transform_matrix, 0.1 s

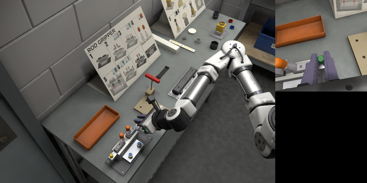R 629 255 1004, 68 24 -69, 33 -94 0, 13. Base. Camera 199 556 1854, 51 -35 -78, -56 -83 0
matrix: 0.648 0.333 0.685 0.629 0.227 -0.943 0.243 0.255 0.727 -0.002 -0.687 1.004; gripper: 0.013
base: 0.000 0.000 0.000

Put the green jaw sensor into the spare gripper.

matrix: 0.649 0.333 0.685 0.629 0.228 -0.943 0.243 0.255 0.726 -0.002 -0.687 1.003; gripper: 0.000
